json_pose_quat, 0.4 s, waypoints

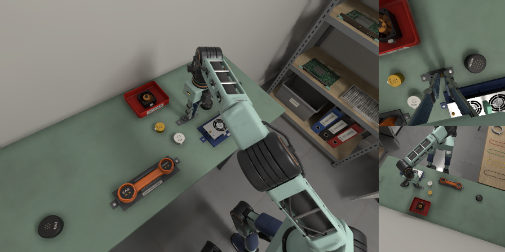R 622 -100 34, 1 1 -100, -12 -99 -1, 15. Base. Camera 366 335 722, 27 -47 -84, -71 -68 15
{"arm": {"position": [0.622, -0.100, 0.034], "rotation": [0.004, -0.998, 0.062, -0.005], "gripper": 0.015}, "base": [0.000, 0.000, 0.000]}

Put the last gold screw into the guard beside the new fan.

{"arm": {"rotation": [0.004, -0.998, 0.062, -0.004], "gripper": 0.000}}
